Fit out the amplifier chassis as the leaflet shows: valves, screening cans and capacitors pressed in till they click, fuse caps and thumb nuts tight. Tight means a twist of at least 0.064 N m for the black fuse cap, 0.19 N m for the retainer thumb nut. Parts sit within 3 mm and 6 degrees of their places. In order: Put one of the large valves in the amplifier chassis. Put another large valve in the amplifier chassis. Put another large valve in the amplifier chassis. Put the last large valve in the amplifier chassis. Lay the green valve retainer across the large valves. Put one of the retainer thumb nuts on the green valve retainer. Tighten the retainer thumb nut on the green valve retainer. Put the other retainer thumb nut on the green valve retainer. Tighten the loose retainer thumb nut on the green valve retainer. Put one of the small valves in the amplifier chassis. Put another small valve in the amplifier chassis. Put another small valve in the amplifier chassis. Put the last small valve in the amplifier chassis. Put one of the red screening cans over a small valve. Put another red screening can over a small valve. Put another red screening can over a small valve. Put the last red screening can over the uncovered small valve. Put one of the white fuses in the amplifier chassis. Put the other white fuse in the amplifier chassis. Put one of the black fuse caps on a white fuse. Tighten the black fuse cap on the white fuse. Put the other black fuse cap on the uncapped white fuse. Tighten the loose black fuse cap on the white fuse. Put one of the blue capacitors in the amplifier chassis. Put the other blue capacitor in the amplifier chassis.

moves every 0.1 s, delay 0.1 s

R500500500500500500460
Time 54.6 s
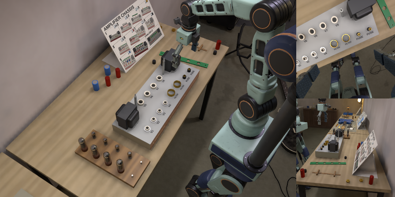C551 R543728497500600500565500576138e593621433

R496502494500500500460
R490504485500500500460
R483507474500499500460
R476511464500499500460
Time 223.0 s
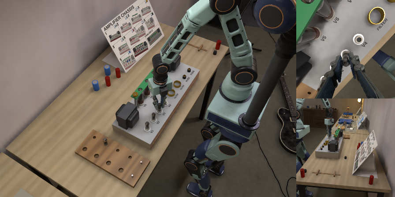C551 R514770458500600499592500539019e563627465

R500505500
R500506500
R500506500
hold
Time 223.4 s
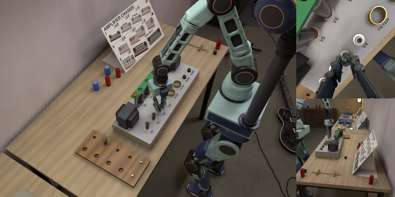C551 R514772458500600499592500539019e561628465

hold
R499502500
R499499500
hold
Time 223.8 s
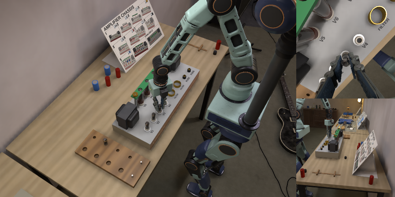C551 R514772458500600499592500539019e561628465

hold
R499498500500500500515
hold
hold
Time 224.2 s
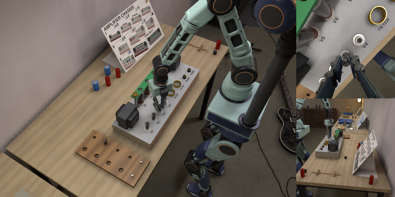C551 R514772458500600499592500539023e561628465

hold
R501499500
R501489500
R500477498
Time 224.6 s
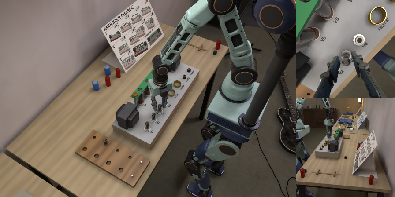C551 R514771458500600499592500539035e562627465

R494465493500498500500
R487460485500497500500
R476468475500495500500
R466478467500493499500
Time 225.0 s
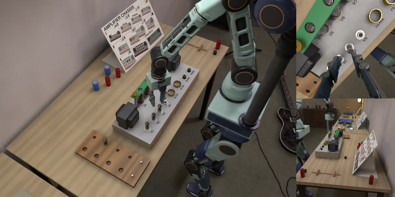C551 R511758455500600500591501542035e571623463

R460487464500492499500
R458492465500491500500
R456495467500491500500e465518496
R453497469500491500500
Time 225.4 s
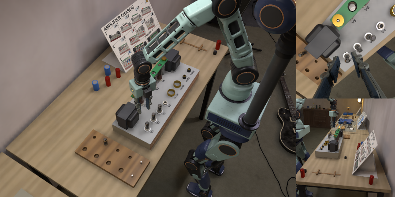C551 R492750438501600500584499554035e562627460

R452500473499492501500
R451501473499491501500
R452507477500491501500
R453517481500492501500
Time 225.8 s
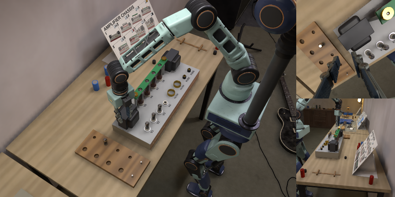C551 R471750426501600500577499564035e545638457

R459530486500494502500
R466538490499495502500
R473538492499496501500
R478534494500496501500
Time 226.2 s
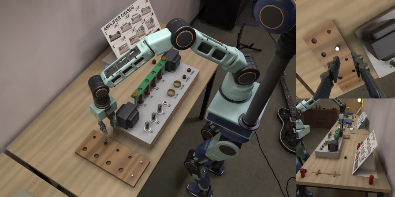C551 R454764420501600500570499571035e529655452

R485526496
R491517498500499502500
R495508500
hold
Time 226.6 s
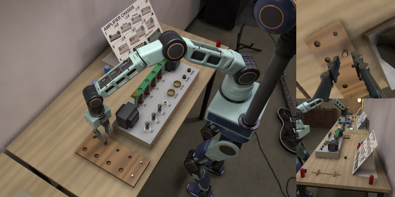C551 R449774418501600500568499573035e523666449

hold
hold
hold
R501509500500500500508
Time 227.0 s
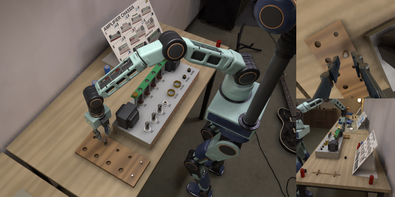C551 R448774419500600500568500573035e522667449

R501519499
R501525499
R500525499
R500520500
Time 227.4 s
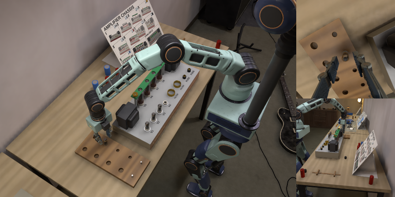C551 R449783418500600500568500573043e521670448

R500514500
R500506500
R500502500
hold
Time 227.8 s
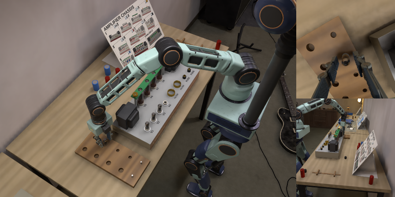C551 R449788418500600500568500573043e519673448

hold
R500500500500500500469
hold
hold
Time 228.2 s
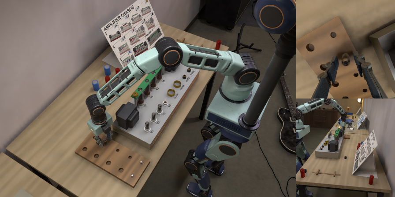C551 R449788418500600500568500573043e519673448

hold
hold
hold
hold
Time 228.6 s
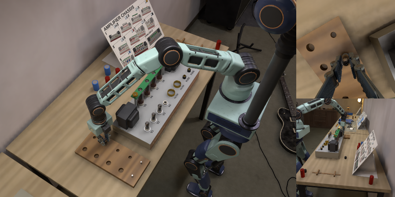C551 R449788418500600500568500573020e519673448

hold
R501494501
R501482501
R505469503
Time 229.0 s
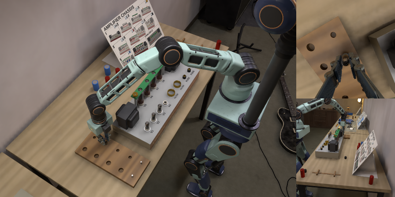C551 R449786418500600500568500573019e520672448

R511458507500502500500
R516453511500503499500e519464514
R519451514500503499500
R520452515500503499500
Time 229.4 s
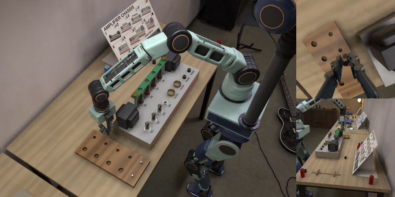C551 R454767422499600500570501571019e526659452

R522452515500504499500
R527459519500504499500
R534471525500505499500
R540483529500507499500
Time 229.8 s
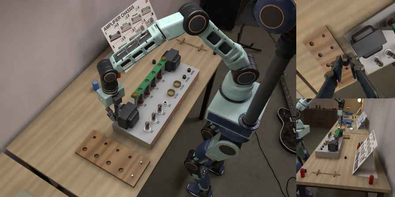C551 R465748430499600500574501567019e539643457

R543493531500508498500
R544499532500507498500
R545501532500507499500
R545503532501508499500
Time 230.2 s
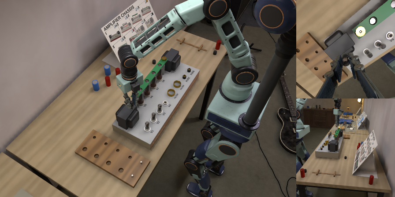C551 R484745444499600500581501558019e556630463

R544506531501508499500
R543510531500507499500
R543513531500507499500
R542517530500507499500
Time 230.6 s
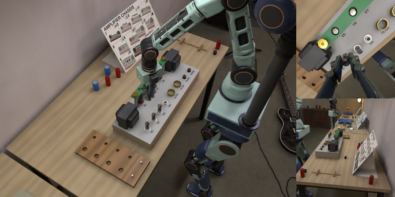C551 R503748458499600500587501549019e571623465

R540521529500507499500
R534526524500506499500
R523531517501504500500
R512530510
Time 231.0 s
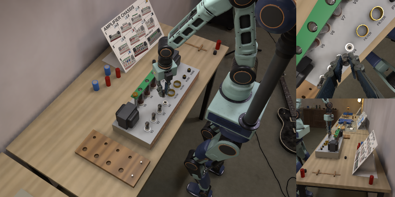C551 R520758469500600499592500540019e578621466

R505522504
R502512501
R501505500
hold
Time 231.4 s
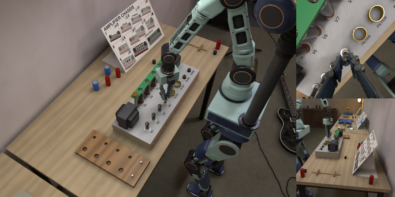C551 R522767471500600500592500540019e572623468

hold
R500505500
R499510500
R499510501
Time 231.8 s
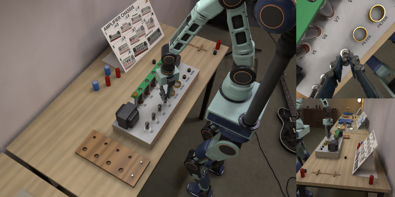C551 R522768471500600500592500540019e571624469

R500507501
R501505500
R500505500
R500506500
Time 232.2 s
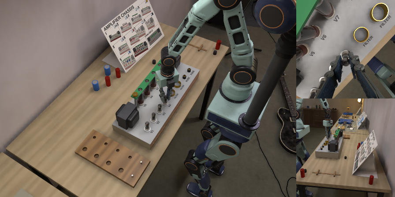C551 R522772471500600500592500540019e567625469

R500506500
hold
hold
R500502501
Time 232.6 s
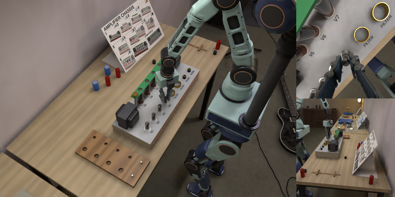C551 R522772471500600500592500540019e566626470

R500499501
hold
hold
R500499500500500500514
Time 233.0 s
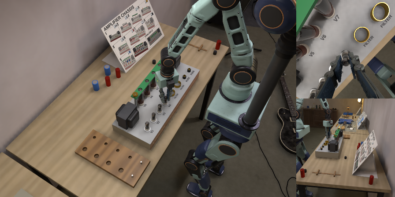C551 R522772471500600500592500540019e566626470

R500499500500500500512
R500499500
hold
R500498500
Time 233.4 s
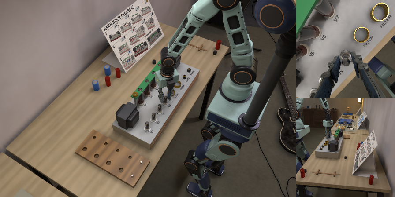C551 R522772471500600500592500540032e567625470

R500490500
R500481500
R498470500
R494462501
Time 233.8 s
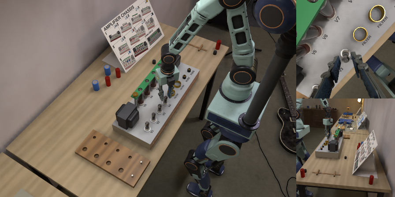C551 R522766471500600500592500540032e571624469

R486461501
R480463502
R477468503
R480474503
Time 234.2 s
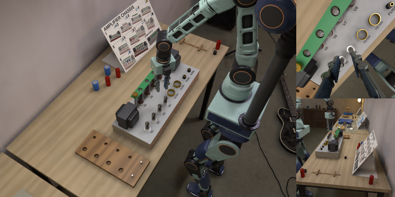C551 R515749472500600500592500540032e581620466

R485482502
R490488501
R495495500
R498499500
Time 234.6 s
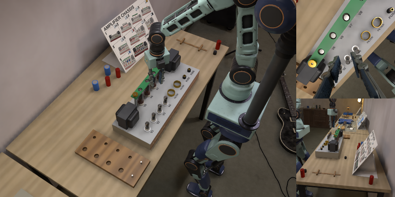C551 R509741473500600500592500539032e581620466

hold
hold
hold
B501496500
B503490500
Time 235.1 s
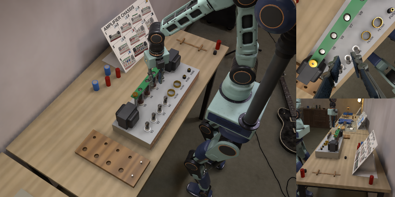C551 R509742473500600500592500539032e581620466

B506483500
B508477500
B510473500
B511470500
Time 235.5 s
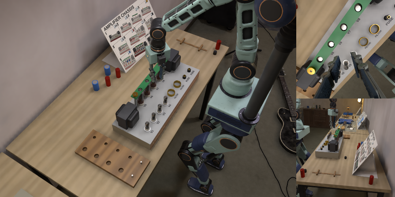C551 R511742481500600501592500539032e583620473

B511467500
B511466500
B511468500
B510471500
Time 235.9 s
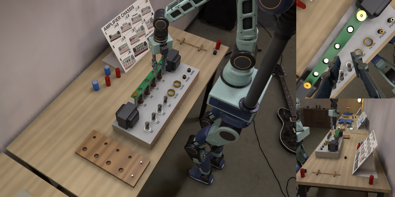C551 R514742496500600500592500539032e586620487

B509475500
B507480500
B505486500
B503492500
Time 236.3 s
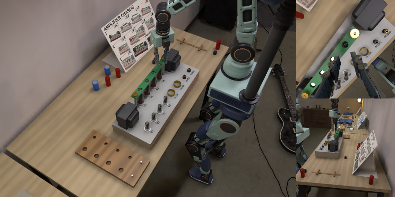C551 R516742507500600500592500539032e588620499

hold
hold
hold
hold
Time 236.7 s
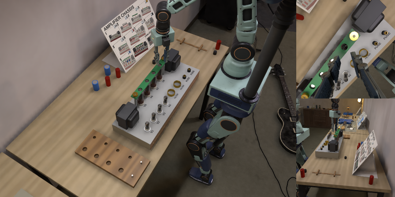C551 R516742508500600500592500539032e588620501

hold
R501500511500499500510
R503501523501497501500
R504501536501496502500
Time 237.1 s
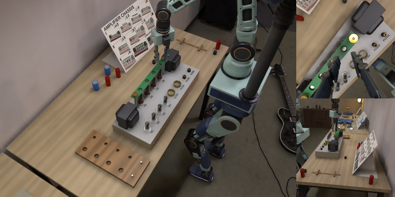C551 R517742512500600501591500541037e588620501

R505501544501495502500
R505502550502494502500
R505504551502493502500
R505506550502494502500
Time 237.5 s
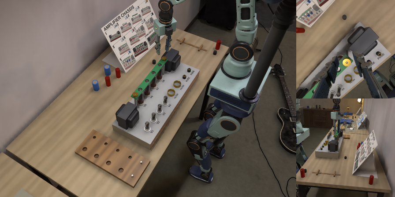C551 R519743532497600502588502548042e589621505

R506508551503494502500
R505510550503494502500
R505511550503494502500
R505511550503494502500
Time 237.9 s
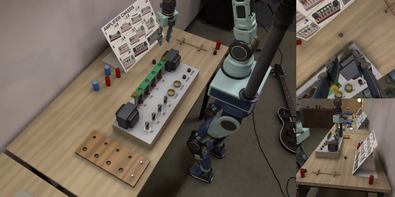C551 R521747554493600505582503557042e586622512

R506511549503494502500
R505510549503494502500
R505510550503495502500
R505511551503495502500
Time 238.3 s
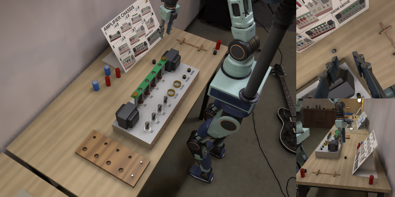C551 R524751576490599507577503564042e582626522

R506511550503494502500
R506511550503494502500
R505510550503494502500
R505510550503494502500
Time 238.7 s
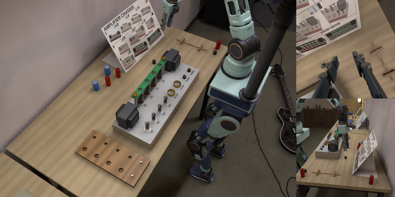C551 R526756598487599509571503571042e580632535

R505511550503494502500
R505511549504494502500
R505511549504494502500
R504510550504494502500
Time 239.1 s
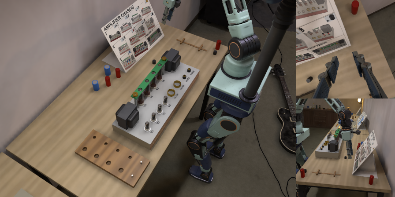C551 R528761621483598512563502577042e580641549

R501511550503495502500
R490512545502496502500
R478514541502498501500
R468515537
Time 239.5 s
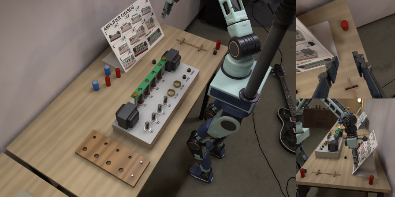C551 R527767642480597513558501582042e580655563

R463515533
R466514528
R471513522
R479511515
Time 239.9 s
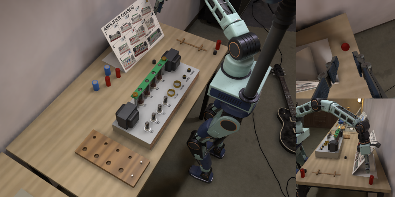C551 R513773655481597513558500582042e570678572

R486509510
R493505506
hold
hold
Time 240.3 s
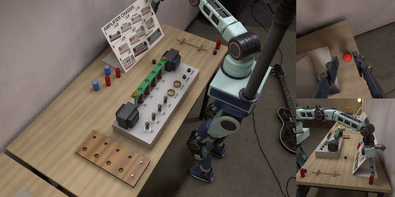C551 R508777659480597514558500581042e566694574

hold
hold
R500509502500499500508
R501519503
